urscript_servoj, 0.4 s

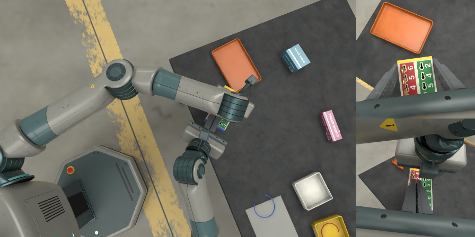R joints 75 13 -59 101 -138 78 40, 741 98 179, 67 46 -59, 57 -82 0, 2. L joints 90 12 -75 60 -119 99 78, 825 134 107, 30 20 -93, 57 -82 0, 80. Torso joints 579. Camera 569 43 1038, 5 10 -99, 91 -42 0
servoj([1.3004, 0.2303, -1.0328, 1.7607, -2.4105, 1.3577, 0.7040]) # right
rq_move(252) # right
servoj([1.5677, 0.2154, -1.3069, 1.0558, -2.0786, 1.7278, 1.3624]) # left
rq_move(96) # left
set_torso([0.579])

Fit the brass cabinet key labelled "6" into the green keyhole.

servoj([1.2936, 0.2771, -1.0149, 1.7381, -2.3768, 1.3163, 0.6483]) # right
rq_move(254) # right
servoj([1.5689, 0.2153, -1.3049, 1.0536, -2.0752, 1.7299, 1.3601]) # left
rq_move(116) # left
